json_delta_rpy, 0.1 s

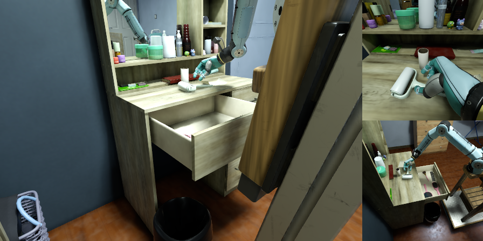R 858 -325 815, 21 60 -77, 97 -21 10, 26, tips 15 19 124, 15 75 125, 6 44 75, -10 40 66, -22 39 59. Camera 49 384 1002, 75 -55 -37, -60 -80 -4

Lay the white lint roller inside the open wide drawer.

{"arm": {"position": {"x": 0.7, "y": 1.4, "z": -1.7}, "rotation": {"roll": 0.0, "pitch": 0.0, "yaw": 0.2}}}
